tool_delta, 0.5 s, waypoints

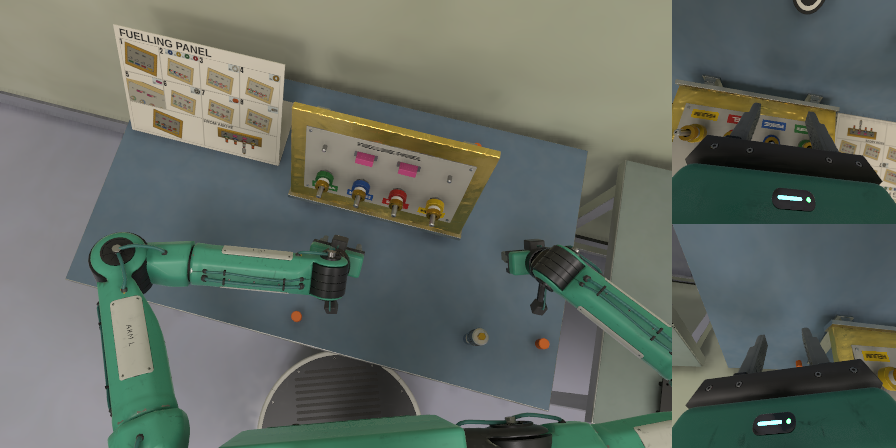R 419 1176 242, -2 95 32, -100 1 -8, 51. L 12 1150 260, 13 87 48, -97 0 25, 66. Base. Camera 1324, 0 97 26, 100 0 0

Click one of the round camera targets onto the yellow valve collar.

R500500500 L633505543500560499500 B500500500
